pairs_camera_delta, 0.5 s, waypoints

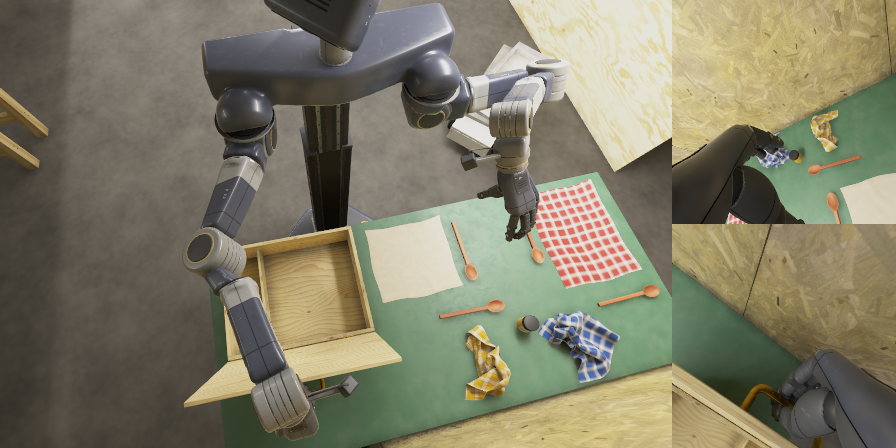R -65 346 740, -11 -7 99, 20 98 9, 0, tips 16 41 124, 21 50 125, 5 47 123, -12 49 121, -28 53 109. L 372 -20 839, 0 39 92, -45 -82 35, 96, tips 15 12 123, 21 -106 124, 4 -106 125, -13 -107 122, -28 -104 102. Base. Camera 2060, 0 -39 -92

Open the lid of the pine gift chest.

R: position x=+0 y=+1 z=+5 rotation rx=+0.0 ry=+0.2 rz=+0.4 grip=+1 thumb thumb_x=+0 thumb_y=-3 thumb_z=+0 index index_x=+0 index_y=+2 index_z=+0 middle middle_x=+0 middle_y=+3 middle_z=+0 ring ring_x=+0 ring_y=+2 ring_z=+0 little little_x=+0 little_y=+3 little_z=+0 | L: position x=+0 y=-1 z=+0 | base forward=+0 left=+0 turn_left=+0.0
